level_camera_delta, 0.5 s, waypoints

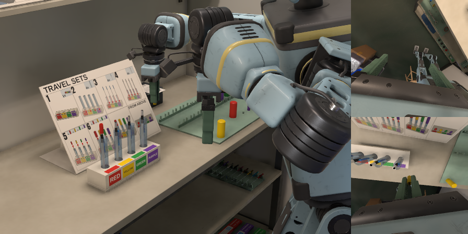R -63 586 1506, 2 100 0, 29 0 96, 11. L 70 426 941, 0 100 0, 5 0 100, 110. Base. Camera 807, 0 40 92, 100 -1 0

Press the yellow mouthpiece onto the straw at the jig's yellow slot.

R405488407500500501489 L500500500500500500500
